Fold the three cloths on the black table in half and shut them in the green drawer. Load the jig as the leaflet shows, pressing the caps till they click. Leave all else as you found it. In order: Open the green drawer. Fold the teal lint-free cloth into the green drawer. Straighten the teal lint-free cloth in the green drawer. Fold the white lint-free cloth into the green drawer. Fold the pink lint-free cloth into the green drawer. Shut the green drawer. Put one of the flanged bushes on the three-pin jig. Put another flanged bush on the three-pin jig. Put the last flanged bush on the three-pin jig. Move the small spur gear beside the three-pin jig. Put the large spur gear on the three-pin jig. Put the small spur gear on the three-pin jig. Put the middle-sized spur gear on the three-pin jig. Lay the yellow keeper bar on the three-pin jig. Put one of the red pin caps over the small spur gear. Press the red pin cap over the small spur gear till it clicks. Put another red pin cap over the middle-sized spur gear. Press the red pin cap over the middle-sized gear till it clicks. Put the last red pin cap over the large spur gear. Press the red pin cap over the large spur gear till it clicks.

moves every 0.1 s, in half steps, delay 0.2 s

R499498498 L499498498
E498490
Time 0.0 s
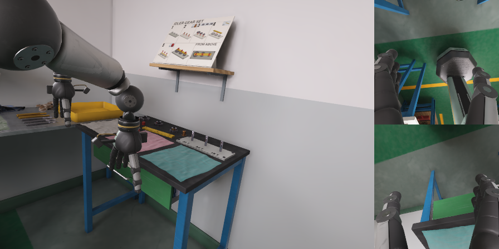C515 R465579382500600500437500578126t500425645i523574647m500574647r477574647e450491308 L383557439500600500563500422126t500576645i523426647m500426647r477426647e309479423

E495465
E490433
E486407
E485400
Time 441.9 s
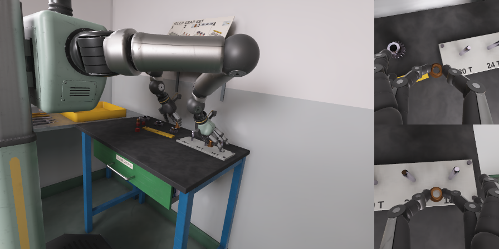C515 R539576469543580542576493436015t500482645i523577645m500515647r477577645e531485374 L496565507549580535558501418015t500518645i523418643m500485647r477419643e409476525

R516484491501496499500 L528498480499506499500
R517480492500494500500 L528498480499504499500
R517478495500494500500 L528500480500504500500
R516476494500494500500 L528500480501506499500
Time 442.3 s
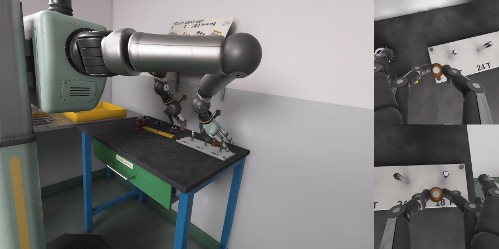C515 R544574467541580544578493438015t500482645i523577645m500514647r477577645e530486367 L503565503550580533555500416015t500518645i523418643m500485647r477419643e413477521

R514476495500494500500 L526498481
R513476496500496500500 L522498485500504500500
R509482498 L516498488500504500500
R504486499499498499500 L509498492
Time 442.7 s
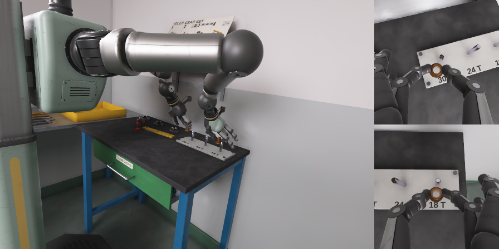C515 R548569466539580546581494442015t500482645i523577645m500514647r477577645e528485362 L510566498551580531552500414015t500518645i523418643m500485647r477419643e418478517

hold
L499498499
hold
hold
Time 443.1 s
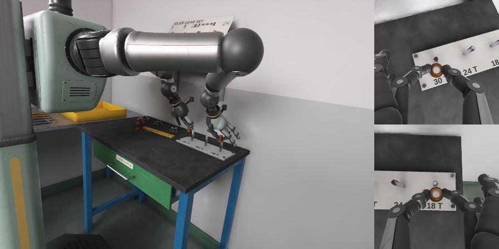C515 R549567465539580546582493443015t500482645i523577645m500514647r477577645e528485361 L512566497552580531551500414015t500518645i523418643m500485647r477419643e419479515

hold
hold
hold
R496496501
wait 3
R501498504 L503498503
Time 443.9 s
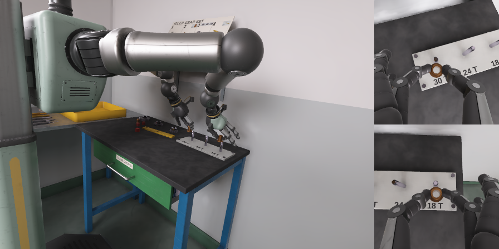C515 R549567466539580546582493443015t500482645i523577645m500514647r477577645e528485361 L512566497552580531551500414015t500518645i523418643m500485647r477419643e420479515

R504498510 L508498506
R509500516 L515500511
R513500520 L519500515
R511500517 L515500513
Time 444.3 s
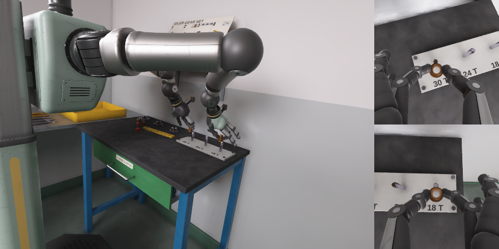C515 R550567467539580546582493443015t500482645i523577645m500514647r477577645e528484363 L514566498552580531551500414015t500518645i523418643m500485647r477419643e420479514

R505498512 L510498508m500509497
R501498504
R499496501 L499498499
hold
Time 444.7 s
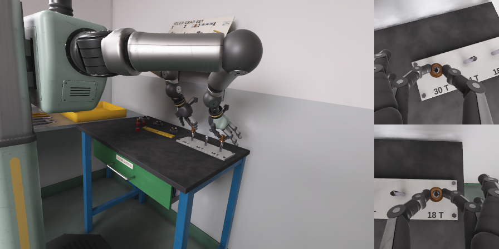C515 R553568471539580546582493443015t500482645i523577645m500514647r477577645e529484366 L517566501552580531551500414015t500518645i523418643m500485647r477419643e421480513

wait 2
L496496501
R499498499 L496498501
R499502499e500496503 L496502501
R497506500e500500503 L497506500
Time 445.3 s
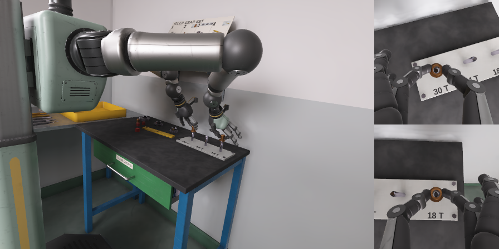C515 R553568471539580546582493443015t500482645i523577645m500514647r477577645e529484367 L517566501552580531551500414015t500518645i523418643m500485647r477419643e421480513

R497508500e500500503 L497508500
R496508498 L497508500
R497506500 L497508500
R496508498 L497508500
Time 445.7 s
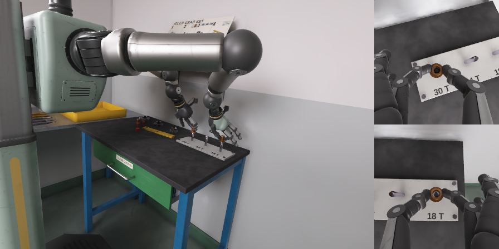C515 R553569471539580546582493443015t500482645i523577645m500514647r477577645e529484367 L517568501552580531551500414015t500518645i523418643m500485647r477419643e421481513

R497508500 L497508500
R497508500 L497508500
R497508500 L497508500
R497508500 L496508498
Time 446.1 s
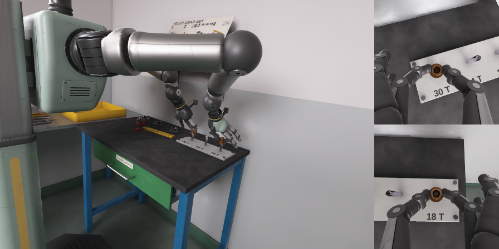C515 R553572471539580546582493443015t500482645i523577645m500514647r477577645e529484367 L517570501552580531551500414015t500518645i523418643m500485647r477419643e421482513

R497508500 L496508498
R497508500 L497508500
R497508500 L497508500
R497506500 L497508500
